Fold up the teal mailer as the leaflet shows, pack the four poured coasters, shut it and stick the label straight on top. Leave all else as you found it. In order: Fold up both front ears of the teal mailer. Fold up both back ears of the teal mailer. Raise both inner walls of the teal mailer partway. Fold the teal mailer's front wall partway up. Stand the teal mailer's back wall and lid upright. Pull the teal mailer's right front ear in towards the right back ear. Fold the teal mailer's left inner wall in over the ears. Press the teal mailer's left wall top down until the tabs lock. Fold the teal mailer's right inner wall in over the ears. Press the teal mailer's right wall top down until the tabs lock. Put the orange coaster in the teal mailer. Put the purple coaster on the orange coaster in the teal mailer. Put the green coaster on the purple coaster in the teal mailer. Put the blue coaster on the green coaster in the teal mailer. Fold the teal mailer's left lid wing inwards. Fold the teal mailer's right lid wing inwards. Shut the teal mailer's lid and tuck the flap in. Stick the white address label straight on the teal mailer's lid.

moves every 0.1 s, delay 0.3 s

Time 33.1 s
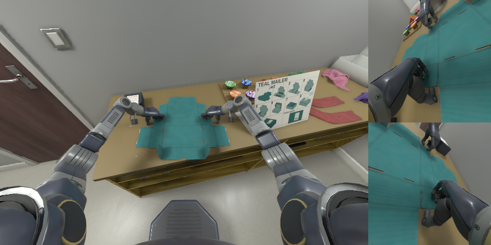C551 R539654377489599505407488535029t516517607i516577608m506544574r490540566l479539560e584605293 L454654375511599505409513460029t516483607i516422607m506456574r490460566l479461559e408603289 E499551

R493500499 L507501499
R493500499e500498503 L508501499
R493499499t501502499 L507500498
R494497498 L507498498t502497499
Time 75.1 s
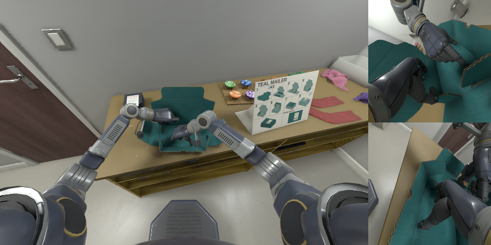C551 R494651337500600501401500516071t515488622i515604624m506544574r490540566l479539560e579613288 L479636361524589540404526499029t518483607i516422607m506456574r490460566l479461560e407613278 E499551

hold
hold
hold
hold
hold
Rt500505501
Lt503503500
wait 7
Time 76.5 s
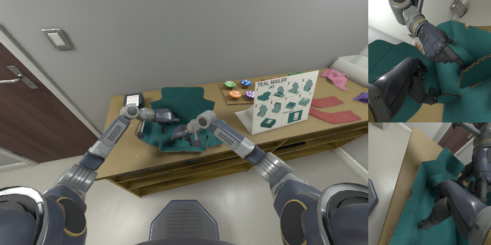C551 R494651337500600501401500516071t515488622i515604624m506544574r490540566l479539560e579613289 L479637361523589539403526499029t516484607i516422607m506456574r490460566l479461560e407613278 E499551

hold
hold
hold
Lt504502500
hold
hold
hold
hold
hold
hold
Rt501505501
hold
hold
hold
hold
hold
Ri502487503
hold
hold
hold
hold
Rt500505501i501487503
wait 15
Ri501487503
Rt501505501
hold
hold
hold
hold
hold
hold
hold
hold
hold
hold
hold
hold
hold
R502505498
R503498498t500512504i500484504
R508491499t500515501i500482499
R514485499t500516493i500487496 L499506499500500499500
R514480499t500509494i500496493e511492502 Lt503502499
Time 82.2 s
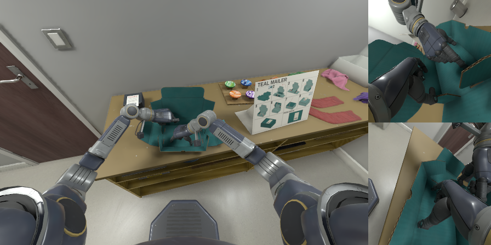C551 R494650336501600500401501516066t516492623i515602625m506544574r490540566l479539560e579613288 L479637360523589539403526499029t516484607i516422607m506456574r490460566l479461560e407613277 E499551

R513478499t500507488i501493483e510490504
R512477499t500510487i501491486 Lt502503499
R512475499500501500500t501512488i501490489 Lt502503500
R514477498501502500500t500511494i500495498
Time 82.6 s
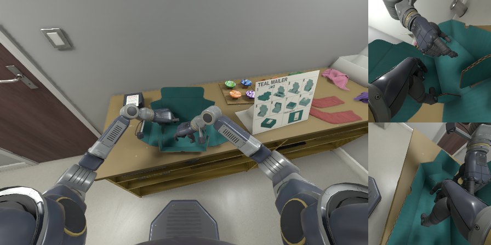C551 R500642336503600500401503516040t516509618i516583618m506544574r490540566l479539560e584610289 L479637360523589540403525499029t517483607i516422607m506456574r490460566l479461560e407613277 E499551

R517480499502503500500t500509496i501491497m500500498r500500498l500500499
R520483498503504501500t500502500i500497500m500500499r500500499l500500499
R521486498504505501500t501500500i500497500m500500501l501500500
R524490497506506501500i500500501m500500501r500500501l500500501
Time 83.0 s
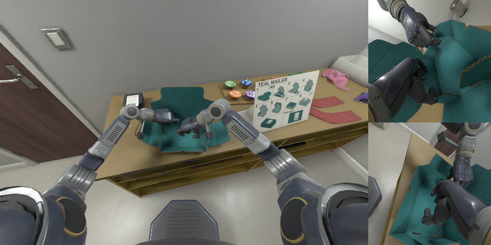C551 R507632335502600502402502519021t516523607i517573608m506544574r490540566l479539560e588608288 L479637360523589539403525499029t516484607i516422607m506456574r490460566l479461560e407613276 E499551

R526494497507507501500t500501500e515507474 L499506500
R527495497507507502500t500507498i501492497m500500498r500500499l500500499
R526496497507507502500t500501500i500499500m501500500r500501500l501500500
R522499497506506501500i500501500m500500501r500501500
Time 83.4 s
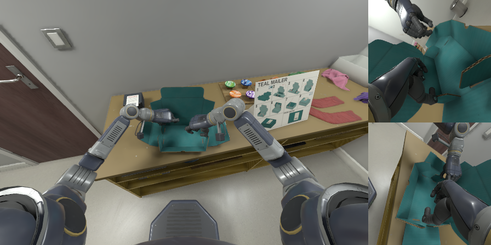C551 R517628335501599510404498527019t517523607i517570608m506544574r490540566l479539560e594610279 L479637360523589539403525499029t516484607i516422607m506456574r490460566l479461560e407613277 E499551

R517503498504505500500m500500501r500500501
R511509499503503500500t500499500
R507512499502502500500
R503508499
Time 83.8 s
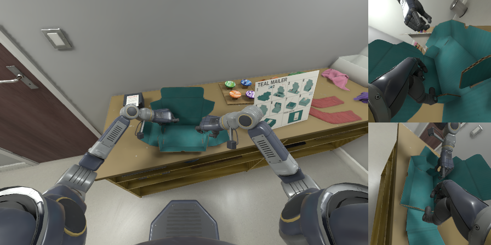C551 R526627334500598518407493535016t517525606i517568607m507543574r490541566l479539560e596614269 L479637360523589539403525499029t516484607i516422607m506456574r490460566l479461560e407613277 E499551

R500502499500500500500
hold
hold
R500508500 L499507500
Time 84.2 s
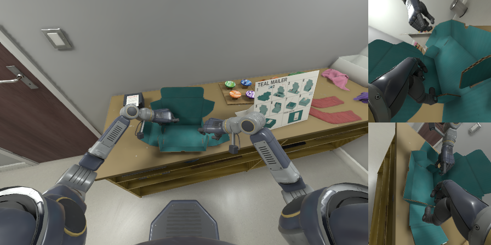C551 R529630334500598521408492537017t517525606i517569607m506543574r490540566l479539560e595617262 L479637360523589539403525499029t516484607i516422607m506456574r490460566l479461560e407613277 E499551

R500516500
R499519500 L499508500
R499517500
R499511500
hold
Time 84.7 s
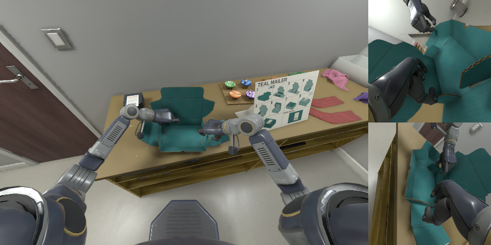C551 R529634334500598521408492537017t517525606i517569607m506543574r490540566l479539560e594619260 L479637360523589540403525499029t516484607i516422607m506456574r490460566l479461560e407613277 E499551

R500500500
Rt500504500i500496500
Rt500505500
Ri500496500 Lt504502500
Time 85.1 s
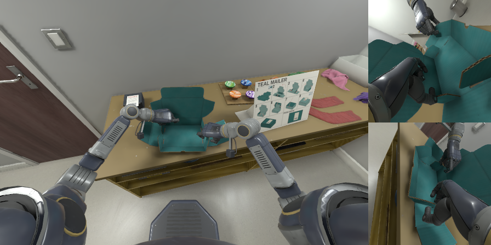C551 R529639334500598521407492537017t517525606i517569607m506543574r490540566l479539560e592621258 L479637360522589540403525499029t516484607i516422607m506456574r490460566l479461560e407613277 E499551

Ri500495500
hold
Rt500501500i500495500
Rt500502500i500495500 Lt504503500
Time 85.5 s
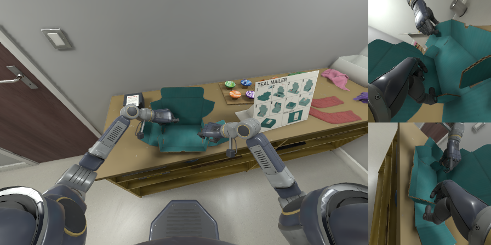C551 R529639334500598521407492537010t517529606i518565607m506543574r490540566l479539560e592621258 L479637360522589540403525499029t516483607i516422607m506456574r490460566l479461560e407613277 E499551

Rt501503500i501495500
Rt501503500i501495500
Rt500504500i500495500
Ri500495500
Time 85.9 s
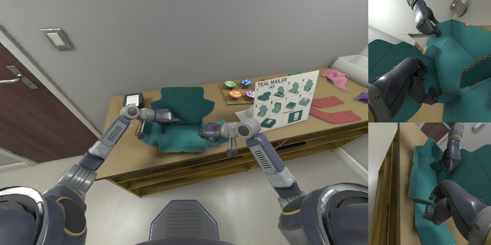C551 R529639334500598521407492537005t517531606i518559608m506543574r490540566l479539560e592621258 L479637360522589540403525499029t516483607i516422607m506456574r490460566l479461560e407613277 E499551

Rt500504500i501495500
Rt500501499i500499499
Rt501507495i501494495m500500498r500500498l500500498
Rt502514491i503489491m500500497r500500497l500500497
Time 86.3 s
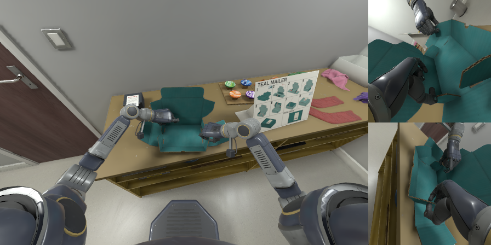C551 R529639334500598521407492537000t517534607i519554608m506543574r490540566l479539560e592621258 L479637360522589540403525499029t516484607i516422607m506456574r490460566l479461560e407613277 E499551

Rt502518488i503485489m500500497r500500497
Rt502516491i503488492m500500497r500500497l501500497
Rt502517489i503486490m500500497r500500497
Rm500500497r500500497l501501498
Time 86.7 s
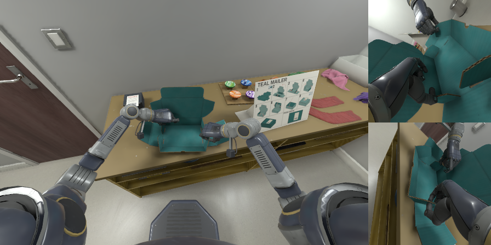C551 R529639334500598521407492537000t518536605i519551606m506544572r490540564l479539558e592621258 L479637360522589540403525499029t516484607i516422607m506456574r490460566l479461560e407613277 E499551

Rt503519488i504484489m500500497r500500497l500500498
Rm500500497r500500497l500500498
hold
R500501501m500500497r500501498l500501498
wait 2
Rm500501498r499501499l500501499
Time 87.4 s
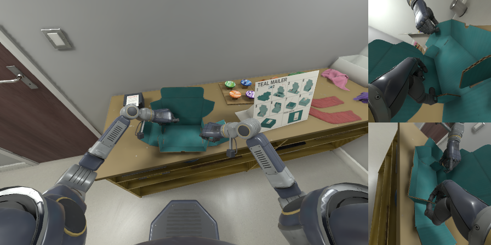C551 R529639334500598521407492537000t518536606i519551606m507544567r490540559l479539553e592621258 L479637360522589540403525499029t516484607i516422607m506456574r490460566l479461560e407613277 E499551

hold
R499500501
R499500502m500500499r500501499l500501499
R498502508496500500500
R497505518490500500500
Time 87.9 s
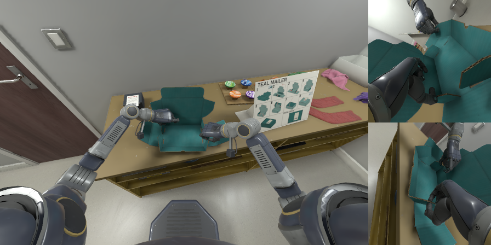C551 R529639335500598521407492537000t517536606i519551606m507545563r490541557l478541552e592621258 L479637360522589540403525499029t516484607i516422607m506456574r490460566l479461560e407613277 E499551

R496508524487500499500
R497511523486500499500
R498512519488501500500
R499512515491501500500
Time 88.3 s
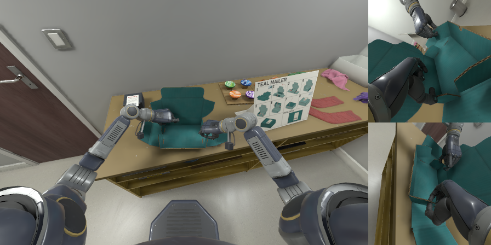C551 R528640340499599511407495537000t517537606i519551606m507545563r490542556l478542551e593618265 L479637361522589540403525499029t516484607i516422607m506456574r490460566l479461560e407613277 E499551

R499510509494501499500
R499505504e501495507
Lt504502500
hold
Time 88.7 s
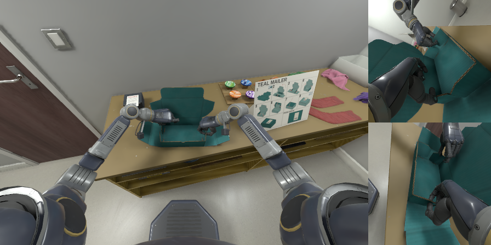C551 R528645347500600494407502537000t516537606i519551607m507545563r490542556l478542551e592612279 L479637360522589540403525499029t516484607i516422607m506456574r490460566l479461560e407613277 E499551

hold
R500503503497500500500
R500503505495499500500
R500503505495499500500
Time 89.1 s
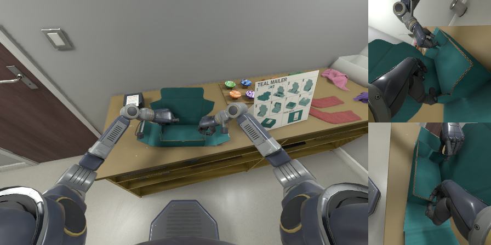C551 R528645347500600493407503538000t516537606i519551607m507545563r490542556l478542551e592610281 L479637360522589540403525499030t516484607i516422607m506456574r490460566l479461560e407613277 E499551

R500503502495500500500
R500503501497501499500
hold
hold
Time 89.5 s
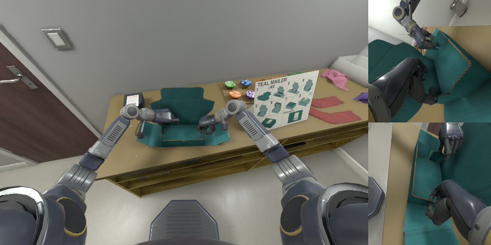C551 R527646348500599486407505536000t516537606i519551607m507545563r490542556l478542551e592609284 L479637361522589540403525499029t516484607i516422607m506456574r490460566l479461560e407613277 E499551

L500500500
L499491499
L495480492
R501503499 L490473484t498499500e487495491
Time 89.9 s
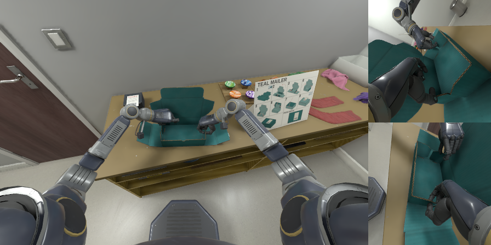C551 R527646348500599485407506536000t516536606i519551607m507545563r490542556l478542551e591608285 L479637361522589539403525499029t516484607i516422607m506456574r490460566l479461560e407613277 E499551

L482474476t497499499
L477480473
L484489482
L495497493t499500500
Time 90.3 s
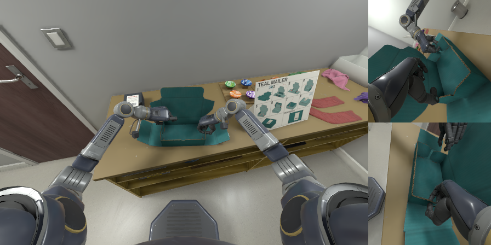C551 R528645348500599485407506536000t516537606i519551607m507545563r490542556l478542551e592608284 L474627354524589539404526499030t518484607i516422607m506456574r490460566l479461560e402612273 E499551

Rt506519488i504484488r500501499
hold
hold
hold
